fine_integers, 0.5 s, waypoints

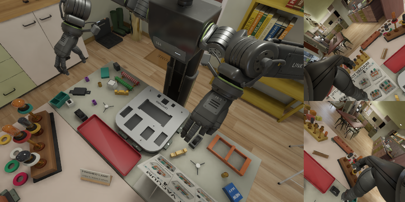R 523 -160 402, 0 0 -100, 100 4 0, 69, tips 13 -2 105, 20 77 106, 5 81 105, -8 34 56, -18 33 50. L 465 315 446, 0 0 -100, -100 1 0, 72, tips 13 3 104, 20 -81 105, 5 -81 105, -8 -34 55, -18 -33 50. Base. Camera 687 332 813, -46 -34 -82, -64 77 4
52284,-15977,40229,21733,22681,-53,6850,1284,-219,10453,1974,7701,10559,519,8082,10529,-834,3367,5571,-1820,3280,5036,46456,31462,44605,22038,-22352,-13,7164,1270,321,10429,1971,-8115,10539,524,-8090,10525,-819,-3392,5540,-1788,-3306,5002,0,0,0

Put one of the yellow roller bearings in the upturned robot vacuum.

45768,-16690,29981,18839,25185,-17,4002,1283,1324,10467,1973,6339,10550,517,6529,10528,-843,3386,5564,-1767,3263,5115,44570,38651,35182,20880,-23494,52,5676,1279,-347,10434,1967,-7702,10550,521,-7712,10525,-822,-3407,5534,-1788,-3206,5002,27,-23,2
